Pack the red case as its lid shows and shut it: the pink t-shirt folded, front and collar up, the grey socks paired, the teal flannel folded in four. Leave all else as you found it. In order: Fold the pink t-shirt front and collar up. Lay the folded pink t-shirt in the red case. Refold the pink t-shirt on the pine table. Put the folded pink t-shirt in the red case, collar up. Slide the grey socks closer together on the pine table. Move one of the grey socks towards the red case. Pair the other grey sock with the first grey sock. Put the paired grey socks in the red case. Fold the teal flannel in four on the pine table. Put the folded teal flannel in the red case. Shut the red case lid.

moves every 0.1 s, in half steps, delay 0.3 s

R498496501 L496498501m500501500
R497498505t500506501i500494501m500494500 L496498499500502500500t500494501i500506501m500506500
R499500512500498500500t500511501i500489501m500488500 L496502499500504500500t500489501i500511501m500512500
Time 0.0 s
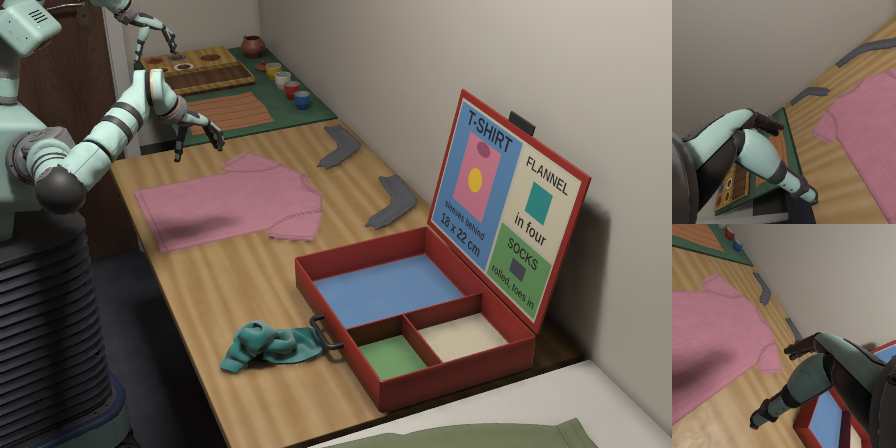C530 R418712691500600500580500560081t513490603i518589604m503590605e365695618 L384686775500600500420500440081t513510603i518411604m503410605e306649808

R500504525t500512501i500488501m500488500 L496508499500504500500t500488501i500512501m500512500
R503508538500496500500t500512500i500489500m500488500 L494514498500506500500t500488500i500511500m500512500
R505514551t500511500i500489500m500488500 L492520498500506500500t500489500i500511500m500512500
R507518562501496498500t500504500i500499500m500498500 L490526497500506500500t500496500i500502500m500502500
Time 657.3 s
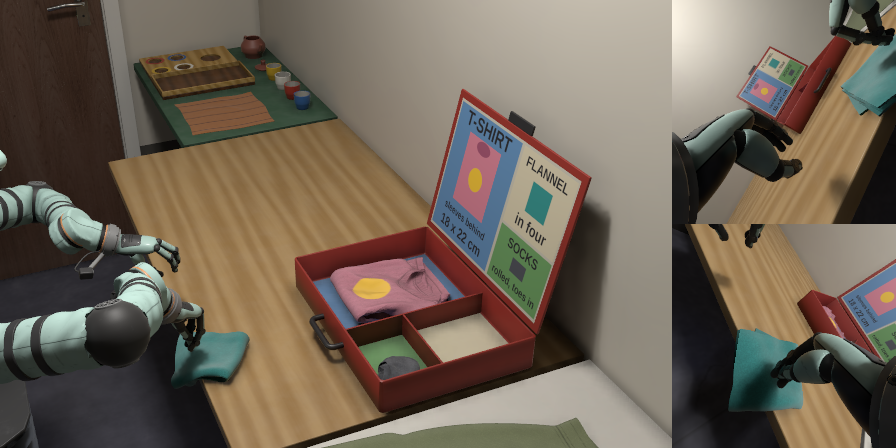C530 R425758583498600498568503573000t512546603i518541605m503536604e418686497 L406751633546586520412547501022t513478604i518443606m503443605e325739686

R507468496501504498500i499499500
R505476497501504498500
R502484499t501504497i499489496m500500499
R501490498t500500499i500493498m500502501
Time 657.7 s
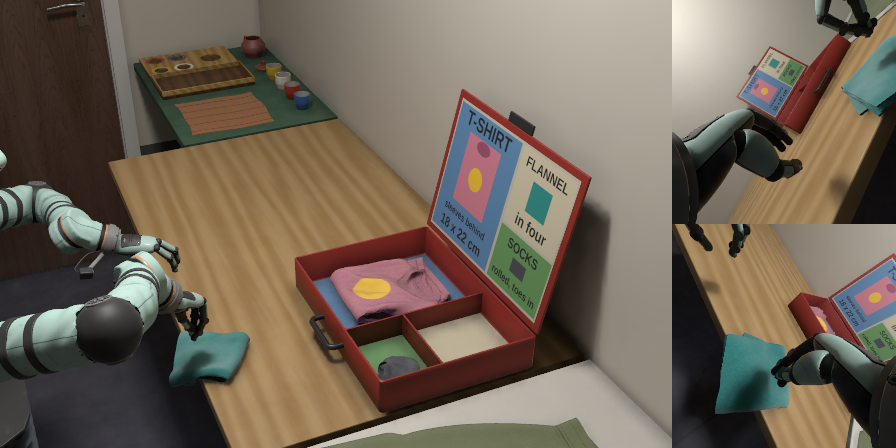C530 R427751582500600499570501571000t512544603i518546606m504538604e416683495 L406751633546586520412547501022t513478604i518443606m503443605e325739686

R499496498500502500500t500498500i500495499
Rt499495500i499498499m499503501
Rt499494501i499499500m499504502
Rt499496500m499504502
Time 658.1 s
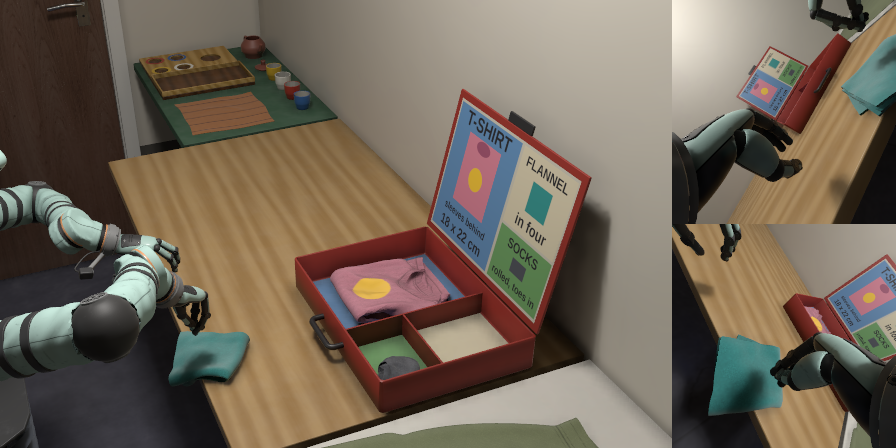C530 R428749582500600500571500570000t513543602i520544606m504538604e416682494 L406751633546586520412547500022t513478604i518443606m503443605e325739686

Rt499497500i500499500m499504502
R496496499501500498500i501499500
R495498497503502495500t498486503i502508502m498513504
R491498496509506490500t497467504i502526503m497530506
R487500495512508485500t498457502i501538500m499539503
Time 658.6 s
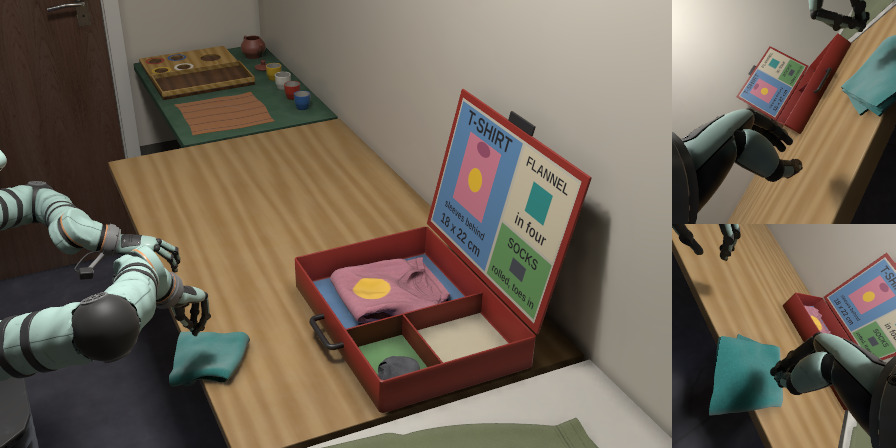C530 R428750582500600499571500570000t512541601i520543606m503537603e416682495 L406751633546586520412547500022t513478604i518443606m503443605e325739686

R483502494513510483500t500465499i499530498m501531499
R477504492515512481500t501480498i498518497m502518497
R475504492516512479500t501492499i498508498m502508498e508514508
R477504492516512479500t501498500i498504499e509516515
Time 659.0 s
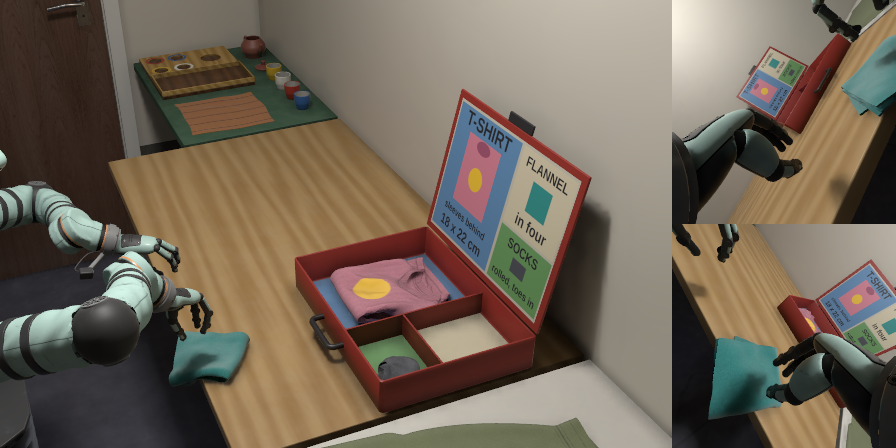C530 R426750581509599506574489566052t510507605i522573608m501571609e416684493 L406751633546586519412547501022t513478604i518443606m503443605e325739686

R477506494518512480500e514528518
R479506494518512478500t501501500m500501499e514532526 Le501494502
R481508495516512479500e514530535
R480508499511510482500e509504554
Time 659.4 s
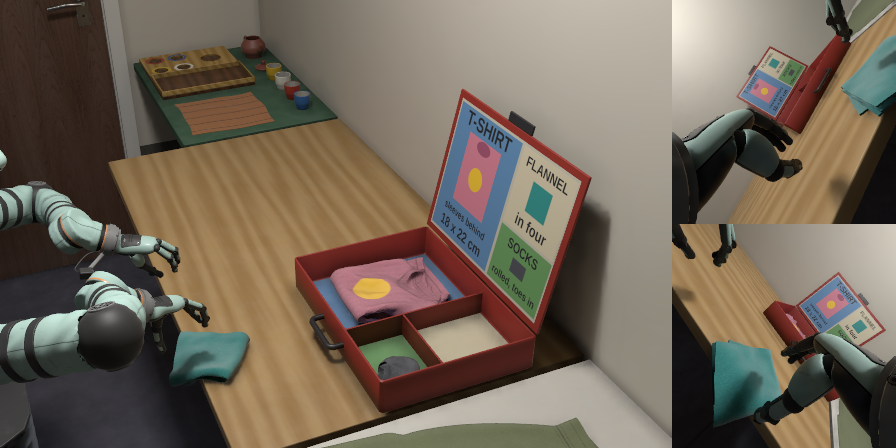C530 R422751580525595517577470556076t511494604i519583606m503583606e418688496 L406751633546586520412547500022t513478604i518443606m503443605e326739686

R480514499509510482500t501501501i499499499e492442601
R486512498507512481500e486450608
R490508499507512481500e511540544
R486516498507512481500e533636492
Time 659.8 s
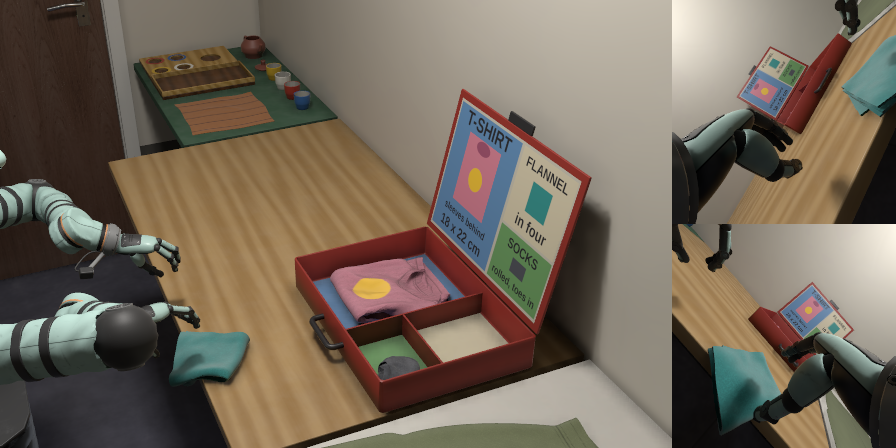C530 R418754579540588524575453546076t512495604i519584606m503583605e419686509 L406751632546586520412547500022t513478604i518443606m503443605e326738686

R489518495509512482500e526672472
R491520496509512482500e506670470
R490522497509512482500e489652479
R488520499509512480500e477628486
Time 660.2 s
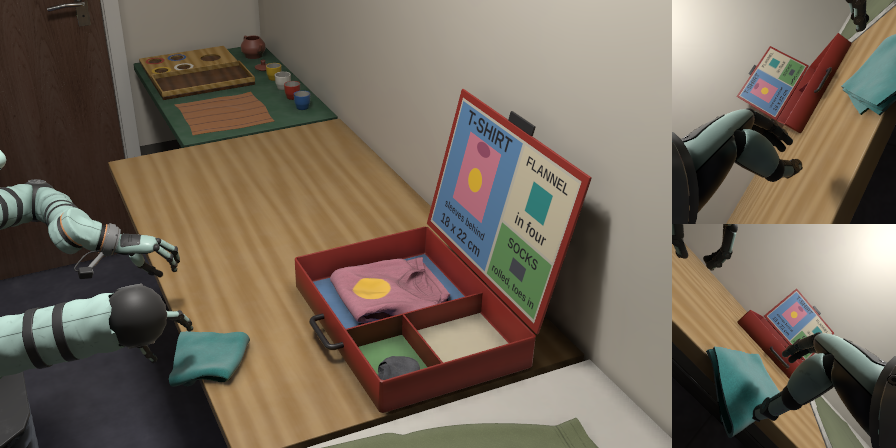C530 R416756580554580526571440537075t513496605i518583605m503584605e423708513 L406751633546586519412547500022t513478604i518443606m503443605e326738686

R490522499509512480500e471608491
R492522498509512482500e467588491
R495524497506512483500e469574494
R499524498506510485500e474554497
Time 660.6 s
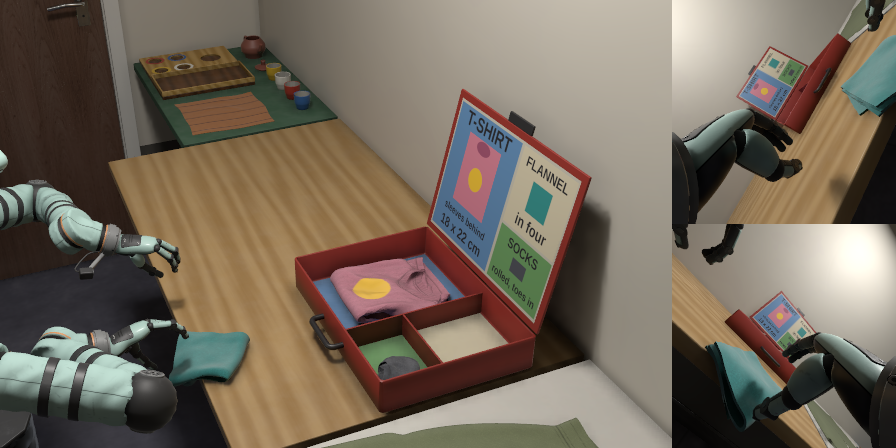C530 R414761580567570525565428526075t513496605i518583605m503584605e419738509 L406751633546586519412547500022t513478604i518443606m503443605e326738686

R501524498503508488500e480538499
R502524499503508490500e482530499
R503526497503510490500e482528499
R505526497503510490500e484526500
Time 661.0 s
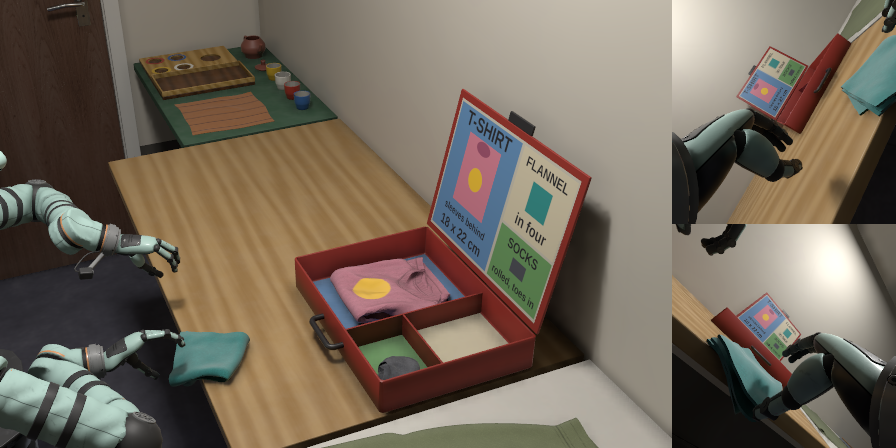C530 R414766580577560522558420517075t513496605i518583605m503584605e412752508 L406751633546586519412547500022t513478604i518443606m503443605e326738686

R505522497502508492500e485522500
R503516497502506494500e487518501
R502510499502504494500e489512501
Re495506503
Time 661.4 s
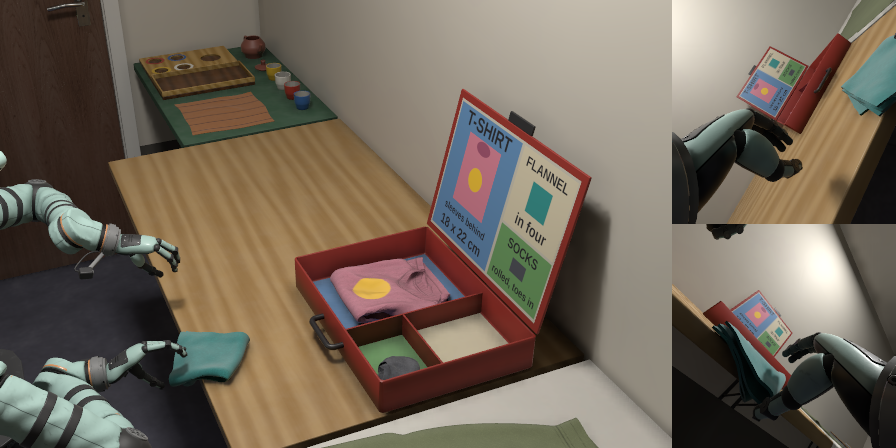C530 R415772579582554518553416512075t513496605i518583605m503584605e407759507 L406751633546586520412547500022t513478604i518443606m503443605e326738686

hold
hold
hold
hold
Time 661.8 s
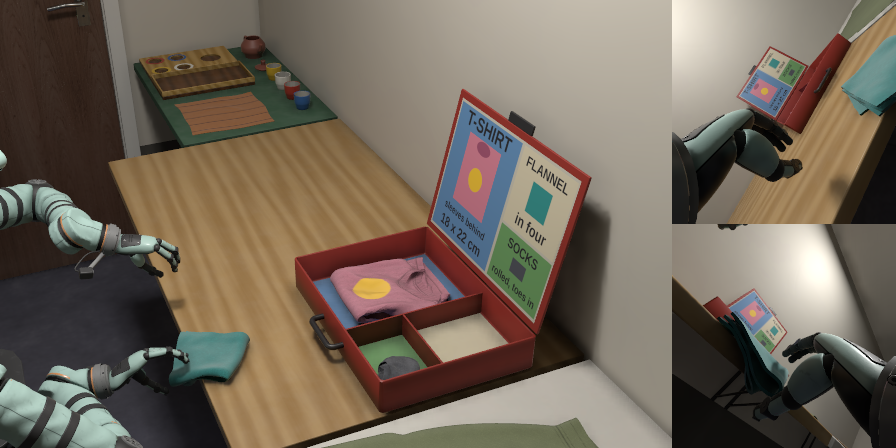C530 R416774579584551516550414510075t513496605i518583605m503584605e406761507 L406751633546586519412547500022t513478604i518443606m503443605e326738686

R503498497501502498500
R509498496
R517496496501502496500
R524496496502504494500
R524496494502504494500e506490493
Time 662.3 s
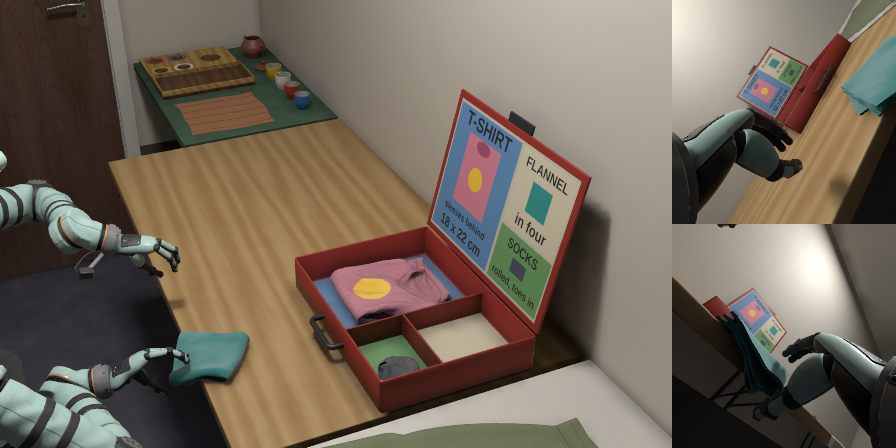C530 R417774579585551515550414509075t513496605i518583605m503584605e406760507 L406751633546586519412547500022t513478604i518443606m503443605e326738686

R524496494502502494500e504492491
R518498494501502496500e504494493
R511498497499502496500e503496497
R507496498e502498499
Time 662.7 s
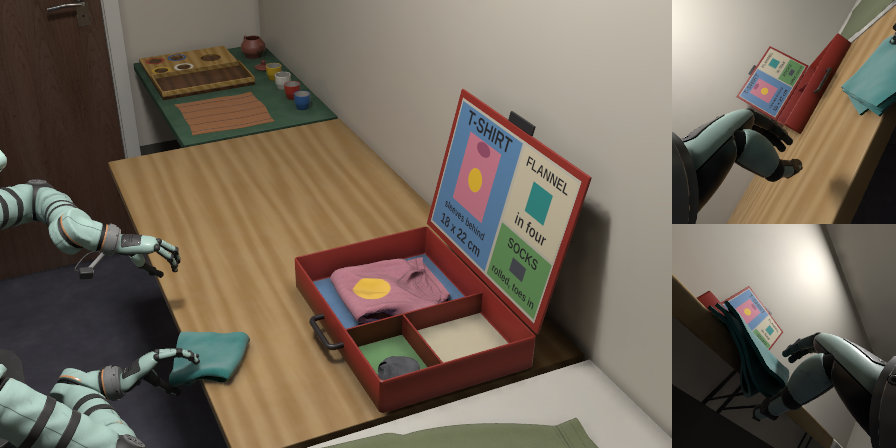C530 R423774578587547514546412507075t513496605i518583605m503584605e407758506 L406751633546586520412547500022t513478604i518443606m503443605e326738686

R501496498
hold
hold
R496494499t500502500i500496500m500497500
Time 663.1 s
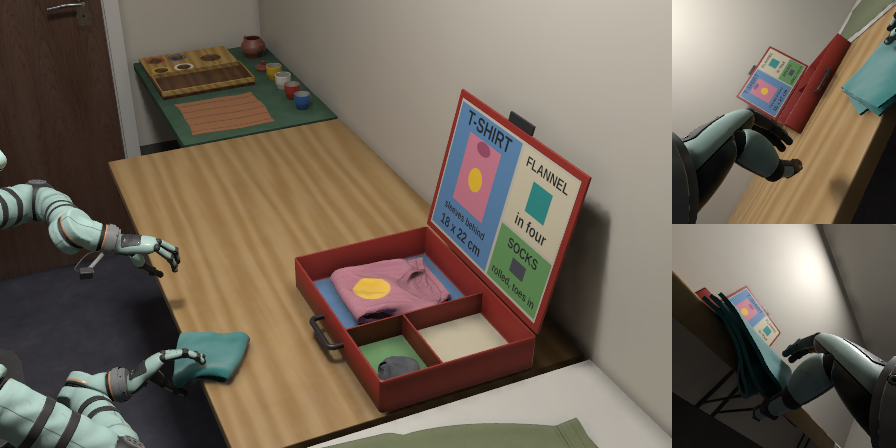C530 R425774577588545513545411507075t513496605i518583605m503584605e408759505 L406751633546586519412547500022t513478604i518443606m503443605e326738686

R496490499t500504500i500494500m500495500
R496486499t500504500i500494500m500495500
R496482499501500498500t500504500i500494500m500495500e497502495
R496482499t500504500i500494500m500495500e495504495
R496482499501500496500t500504500i500494500m500495500e499502498
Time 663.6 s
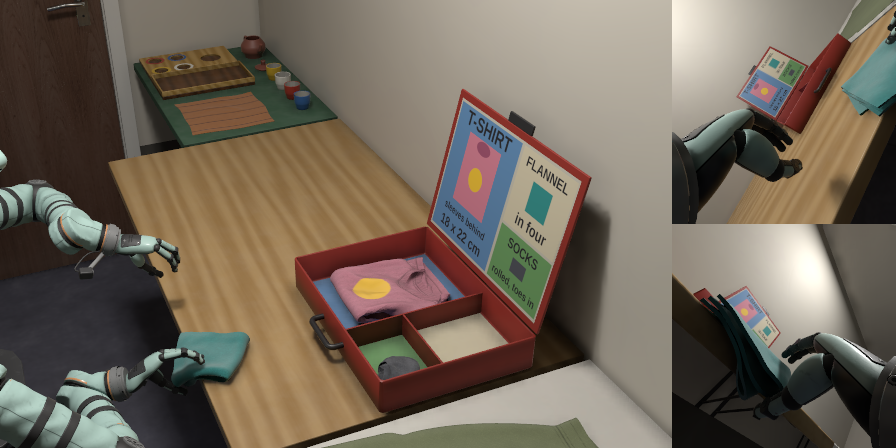C530 R424773578588545513545411507068t513499605i518578605m503580605e408758505 L406751633546586519412547500022t513478604i518443606m503443605e326738686

R496484499t500504500i500494500m500495500e500502500
R496484499t500504500i500494500m500495500e498502499
R496484499501500498500t500504500i500495500m500495500e498502499
R496484499501500496500t500504500i500495500m500495500e498502499
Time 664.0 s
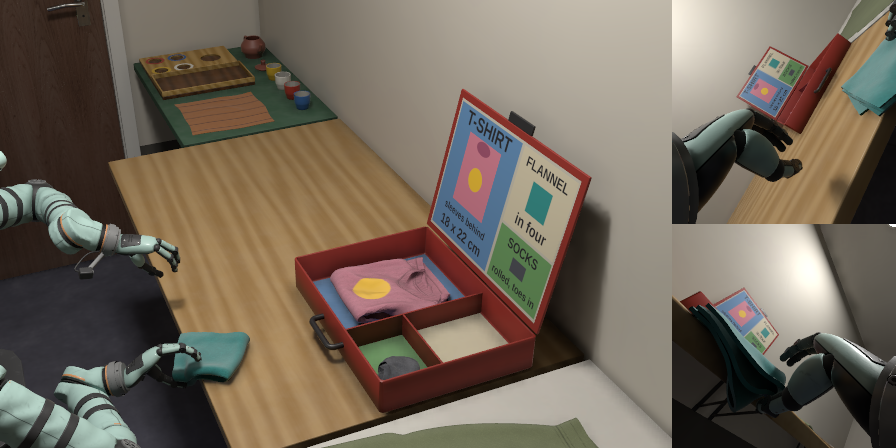C530 R424769578589544513543410507057t513503605i518571605m503574605e407760504 L406751633546586520412547500022t513478604i518443606m503443605e326738686

R496486499t500504500i500495500m500495500e498502499
R496486499501500498500t500504500i500496500m500495500
R498484499501500496500t500504500i500496500m500495500
R498484499t500504500i500496500m500495500e498502499
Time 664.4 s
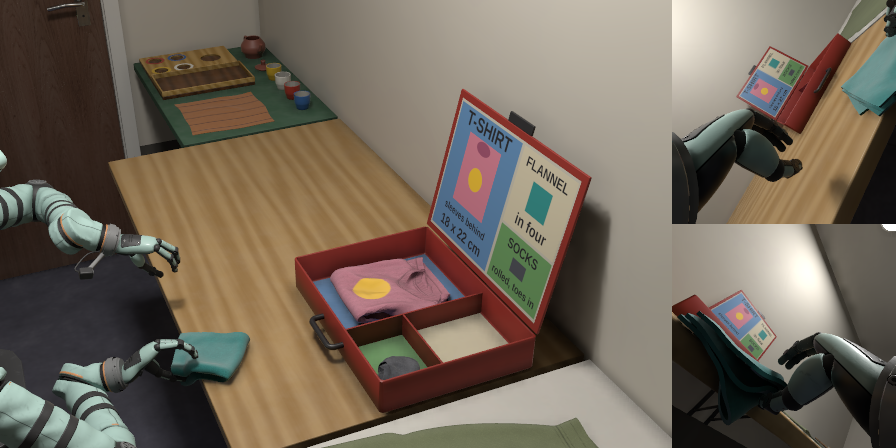C530 R423767578590542513542409507046t513508605i517564605m503568605e406760504 L406751633546586519412547500022t513478604i518443606m503443605e326738686

R496486499t500505500i500496500m500495500e497506497
R494486498t500505500i500496500m500495500e497504497
R496488499t500505500i500496500m500495500e497504497
R496492499t500505500i500496500m500495500e496504499
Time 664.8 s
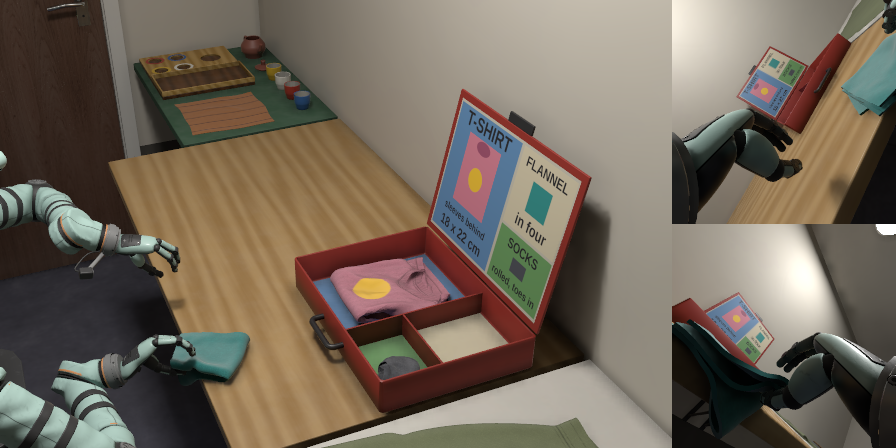C530 R423764578590541513540409506036t513512605i517559605m503562605e405761503 L406751633546586519412547500022t513478604i518443606m503443605e326738686

Rt500505500i500496500m500495500e496506499
R496496499t500506500i500496500m500495500
R496500499t500506500i500496500m500495500
R496502499t500506500i500496500m500495500e493508496
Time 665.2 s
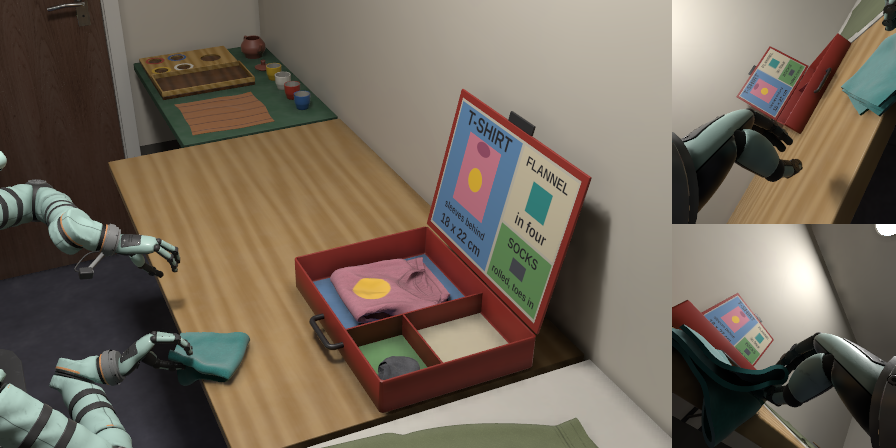C530 R422762578590541513540409506024t513518605i517554605m503555605e404762503 L406751633546586519412547500022t513478604i518443606m503443605e326738686

R497502497t500506500i500495500m500495500e489510493
R497502497t499506500i500495500m500495500e493508496
R496504499t499506500i500495500m500495500e495504497
R496502499t500506500i500495500m500495500e498502499
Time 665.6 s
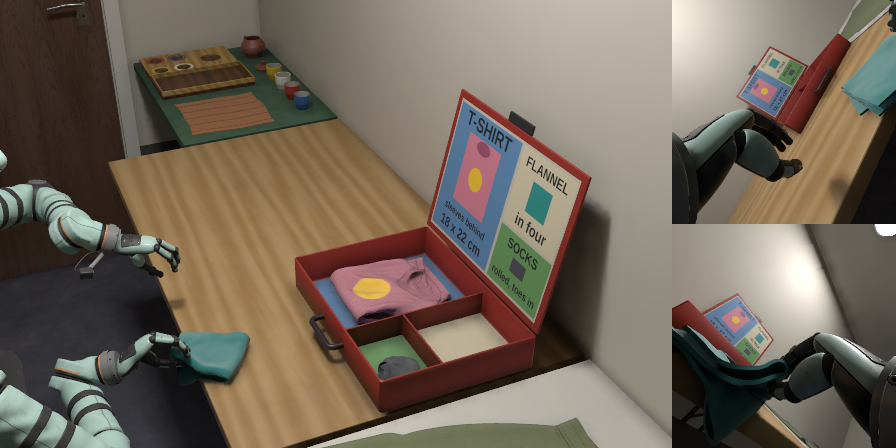C530 R422763578590541513540409506012t513525605i517549605m503549605e403764502 L406751633546586519412547500022t513478604i518443606m503443605e326738686

R496502499t500507499i500494499m500495500
R497502497t500509499i500493498m500494499
Rt501512496i500492497m501496498
Rt503528488i498482492m501491495
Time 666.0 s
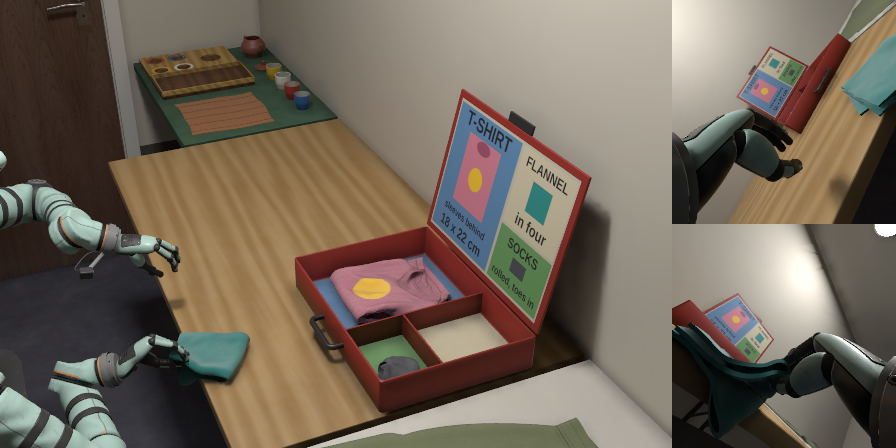C530 R421764578590541513540409506004t513529606i518546606m503544606e402765502 L406751633546586520412547500022t513478604i518443606m503443605e326738686

Rt505540478i496473486m502486492
Rt506543474i496471483m501485491
hold
hold
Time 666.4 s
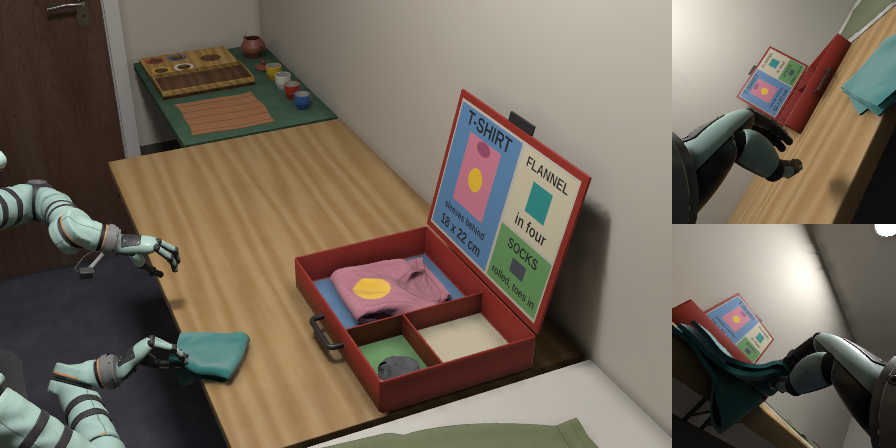C530 R421764578590541513540409506001t513529606i518544606m503542606e402765502 L406751633546586519412547500022t513478604i518443606m503443605e326738686

hold
R502492499499498504500 Lt500506500i500494500m500494500
R505484497499498510500 L501494498499500502500t500509500i500491500m500491500
R510474494498498514500 L501490498
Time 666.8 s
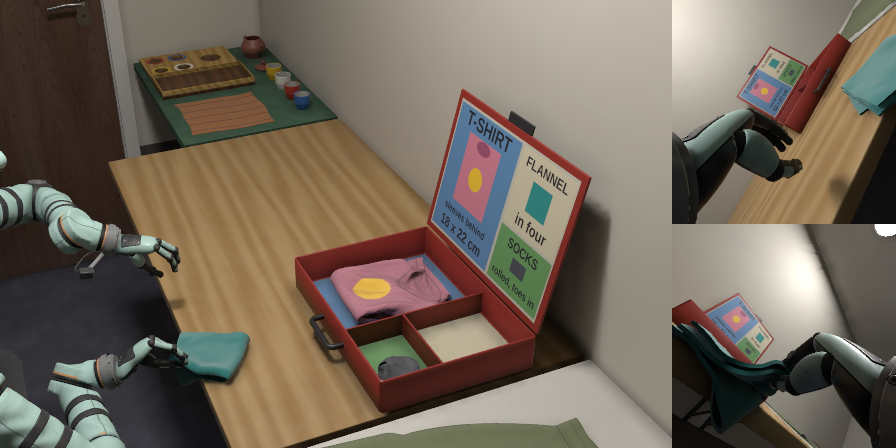C530 R421764578590541513540409506000t513530606i518543606m504542606e402765502 L406751633546586519412547500022t513478604i518443606m503443605e326738686

R516466494498498514500 L501488498499502502500
R520460495498498516500 L501486498
R520458495495498517500 L501482498499500502500
R519458497496498515500e519476499 L502480499
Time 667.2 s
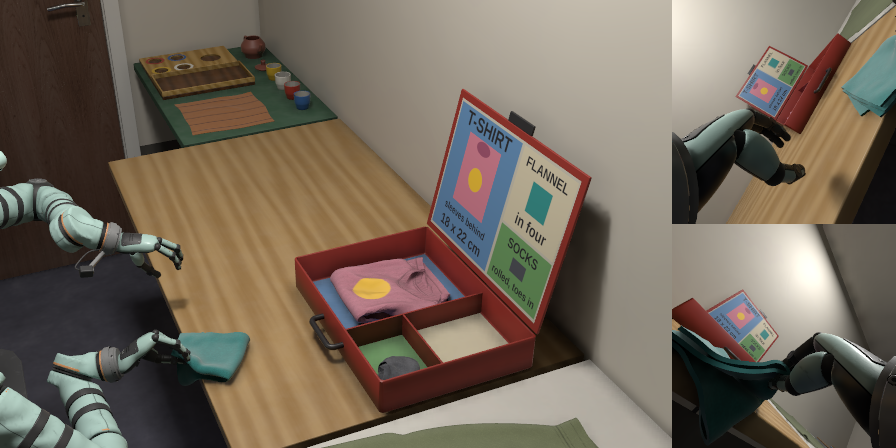C530 R424760577586549514549413508000t513529606i518543606m504542606e404763500 L407750632545587519411546501039t513486604i518435606m503434605e326737686

R519456497498498516500e518476501 L503478497499500502500
R517458498500494516500e517476498 L503476497
R516460502500492516500e518472494 L503474497499500502500
R518458503500490515500e520470495 L503474497499502504500
